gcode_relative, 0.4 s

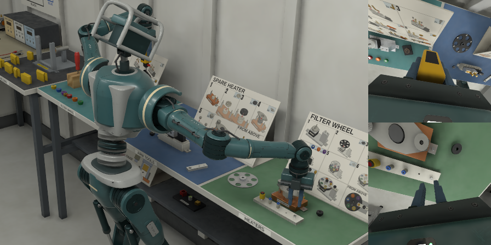R 281 -685 75, 0 0 -100, 51 -86 0, 22. L 455 440 318, 1 -1 -100, 1 -100 1, 42. Base. Camera -1164 -1773 1193, 59 69 -42, 77 -64 1

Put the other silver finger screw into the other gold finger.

T1 G91 G1 X0.3 Y-3.1 Z-1.5
T2 G91 G1 X0.0 Y0.0 Z0.0 A0.0 B0.0 C0.0 S31.9
